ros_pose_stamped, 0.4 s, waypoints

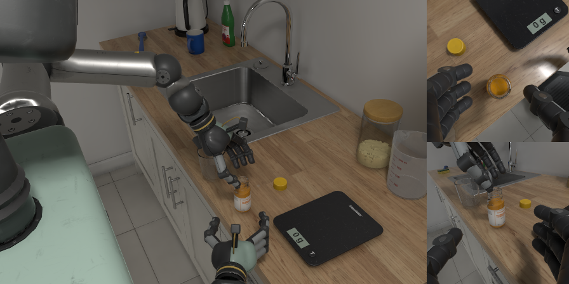R 413 267 93, 56 82 -15, 83 -56 0, 87, tips 0 -54 145, 23 51 147, 0 51 147, -23 51 147. L 484 394 127, 39 -32 -86, -66 -75 -2, 64, tips 0 41 145, 23 -39 147, 0 -41 147, -23 -39 147. Camera 123 -301 790, 32 74 -59, 90 -44 -7
right_pose: {position: {x: 0.4126, y: 0.2672, z: 0.0930}, orientation: {x: -0.669, y: -0.355, z: -0.578, w: 0.304}}
right_gripper: {position: 0.0868}
right_thumb: {thumb_x: 0.0000, thumb_y: -0.0535, thumb_z: 0.1447}
right_index: {index_x: 0.0230, index_y: 0.0510, index_z: 0.1466}
right_middle: {middle_x: 0.0000, middle_y: 0.0510, middle_z: 0.1466}
right_ring: {ring_x: -0.0230, ring_y: 0.0510, ring_z: 0.1466}
left_pose: {position: {x: 0.4840, y: 0.3942, z: 0.1267}, orientation: {x: 0.901, y: -0.346, z: 0.247, w: 0.082}}
left_gripper: {position: 0.0641}
left_thumb: {thumb_x: 0.0000, thumb_y: 0.0410, thumb_z: 0.1452}
left_index: {index_x: 0.0230, index_y: -0.0387, index_z: 0.1469}
left_middle: {middle_x: 0.0000, middle_y: -0.0408, middle_z: 0.1469}
left_ring: {ring_x: -0.0230, ring_y: -0.0394, ring_z: 0.1472}

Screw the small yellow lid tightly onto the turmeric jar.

right_pose: {position: {x: 0.4320, y: 0.2970, z: 0.0864}, orientation: {x: -0.669, y: -0.355, z: -0.577, w: 0.304}}
right_gripper: {position: 0.0871}
right_thumb: {thumb_x: 0.0000, thumb_y: -0.0536, thumb_z: 0.1446}
right_index: {index_x: 0.0230, index_y: 0.0512, index_z: 0.1466}
right_middle: {middle_x: 0.0000, middle_y: 0.0512, middle_z: 0.1466}
right_ring: {ring_x: -0.0230, ring_y: 0.0512, ring_z: 0.1466}
left_pose: {position: {x: 0.5677, y: 0.4083, z: 0.1493}, orientation: {x: 0.911, y: -0.396, z: 0.108, w: 0.030}}
left_gripper: {position: 0.0659}
left_thumb: {thumb_x: 0.0000, thumb_y: 0.0427, thumb_z: 0.1451}
left_index: {index_x: 0.0230, index_y: -0.0399, index_z: 0.1469}
left_middle: {middle_x: 0.0000, middle_y: -0.0414, middle_z: 0.1469}
left_ring: {ring_x: -0.0230, ring_y: -0.0407, ring_z: 0.1472}
